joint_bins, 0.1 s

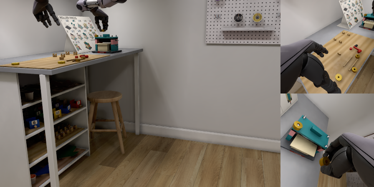R joints 1 -1 87 -36 -100 86, 352 -361 970, -22 5 -97, -5 -100 -4, 19, tips 13 27 124, 22 63 125, 5 59 125, -12 43 55, -28 40 51. L joints -55 15 135 38 -46 -7, 159 199 1009, -12 -41 -90, -98 22 4, 96, tips 15 10 124, 26 -104 125, 5 -104 126, -11 -40 66, -27 -38 59. Torso joints 774. Base. Camera -1000 1085 998, 56 -79 -24, -81 -58 -1

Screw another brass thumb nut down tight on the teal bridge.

128 128 128 128 128 128 12 128 128 128 128 128 128 128 128 128 128 128 128 128 128 128 128 127 128 128 128 128 255 128 128 128 128 128 128 128 128 128 128 128 128 128 128 128 128 128 128 127
